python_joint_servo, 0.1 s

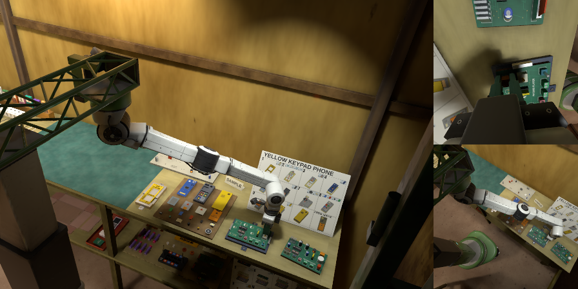R joints 56 65 69 10 -66 -69 22, 592 -585 886, 0 1 -100, -100 -5 0, 18. Torso joints 591. Base. Camera -507 -770 2084, 76 32 -57, 43 -90 7
arm.servo_j([0.969, 1.129, 1.213, 0.167, -1.146, -1.200, 0.386])
arm.gripper.move(0.018)
torso.move(0.591)
base.move(0.000, 0.000, 0.000)

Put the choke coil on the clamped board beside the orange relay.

arm.servo_j([0.932, 1.126, 1.232, 0.244, -1.137, -1.226, 0.346])
